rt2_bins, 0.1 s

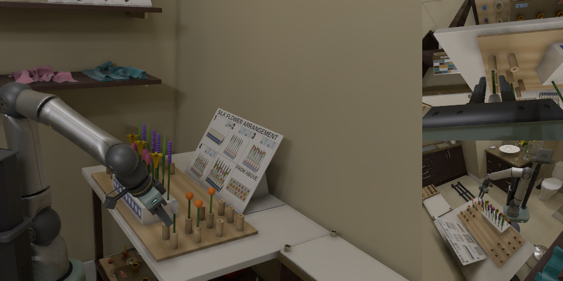R 41 -392 111, 37 -38 -85, 72 70 0, 25. Camera -920 -733 670, 93 21 -31, 24 -97 4

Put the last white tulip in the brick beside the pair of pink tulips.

0 131 125 124 128 128 128 196
